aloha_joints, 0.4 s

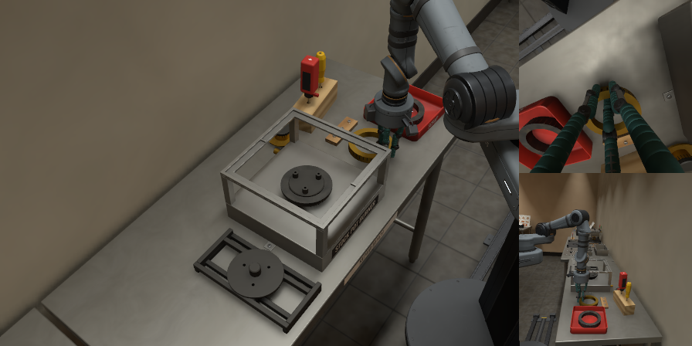R joints -1 76 60 122 0 -3 -49, 294 -284 19, 0 -1 -100, 43 90 -1, 22. Torso joints 859. Base. Camera 609 791 1087, 3 -69 -72, -100 3 -7
[-0.020, 1.329, 1.051, 2.123, 0.003, -0.047, -0.850, 0.17, 0.859, 0.000, 0.000, 0.000]

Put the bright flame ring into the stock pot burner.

[-0.020, 1.329, 1.012, 2.144, 0.002, -0.025, -0.858, 0.07, 0.860, 0.000, 0.000, 0.000]
